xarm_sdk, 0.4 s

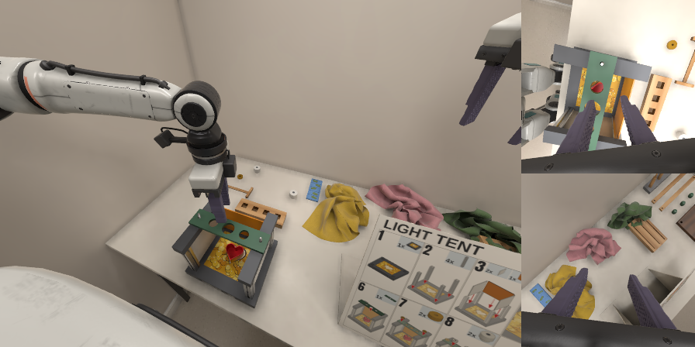R 604 -266 414, 20 -27 -94, -79 -61 0, 69. L 364 221 209, 0 0 -100, 93 36 0, 43. Base. Head 22 41. Camera 148 32 566, 70 28 -66, 37 -93 0
right.set_servo_cartesian([603.9, -266.1, 414.4, 179.8, -19.9, -52.5])
right.set_gripper_position(459)
left.set_servo_cartesian([364.4, 221.1, 208.8, 180.0, 0.2, 110.9])
left.set_gripper_position(286)
base.move(0.0, 0.0, 0.0)
head.move(22.0, 41.1)

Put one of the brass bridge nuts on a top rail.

right.set_servo_cartesian([604.0, -266.4, 414.2, 179.8, -19.9, -52.5])
left.set_servo_cartesian([412.5, 265.6, 209.1, 180.0, -0.2, 148.4])
base.move(-0.1, 0.0, 0.0)
